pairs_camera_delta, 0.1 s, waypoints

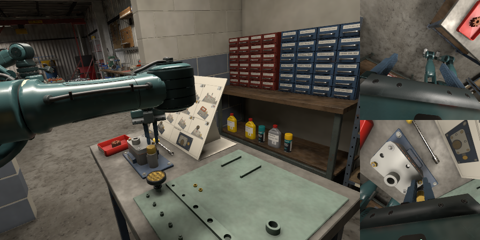R -97 70 736, 10 94 32, 98 -15 11, 17. L -566 -57 842, 10 94 32, 81 11 -57, 110. Base. Camera 376, -10 -94 -33

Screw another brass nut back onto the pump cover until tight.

R: position x=+0 y=+1 z=+0 rotation rx=+0.0 ry=+0.9 rz=+0.2 grip=-17 | L: position x=+0 y=+0 z=+0 | base forward=+0 left=+0 turn_left=+0.0
